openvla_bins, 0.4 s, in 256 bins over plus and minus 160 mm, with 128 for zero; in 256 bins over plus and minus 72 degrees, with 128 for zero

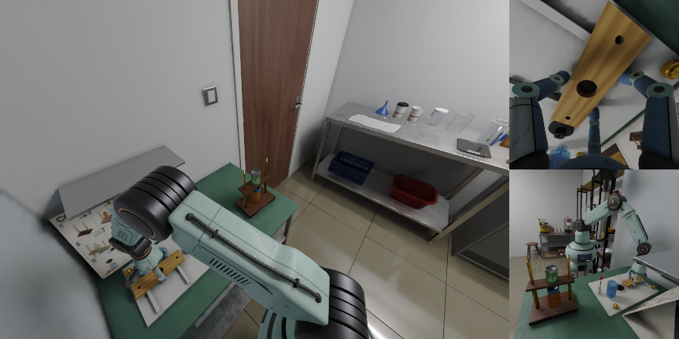R -389 401 688, -1 77 64, -74 -44 52, 79, tips 0 -49 147, 42 25 146, -39 23 147. Base. Camera 781, 0 -77 -64

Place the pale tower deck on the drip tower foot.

129 124 126 128 128 128 99 128 137 126 118 122 127 135 124 126 128 128 128
